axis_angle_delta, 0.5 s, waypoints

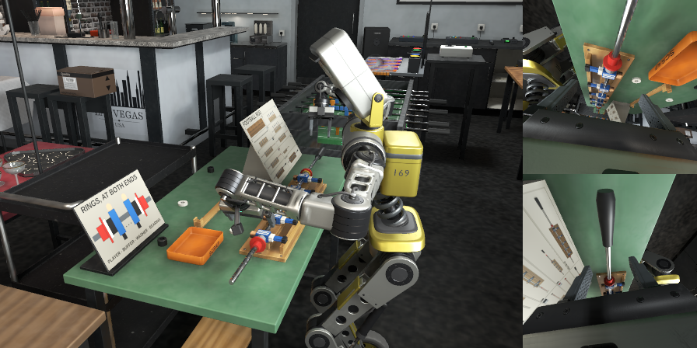R 208 -543 143, 0 43 -90, -100 -3 -1, 66. L 348 308 151, -11 -63 -77, 99 -16 0, 110. Base. Camera 125 1403 740, 16 -91 -38, -98 -17 0

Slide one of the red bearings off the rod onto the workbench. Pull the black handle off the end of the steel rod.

right position: -0.6 -2.2 0.1; rotation: 0.21 0.03 -0.98 11.3
left position: 0.0 0.0 0.0; rotation: 0.69 -0.48 -0.54 0.2
base: 0.0 0.0 0.0
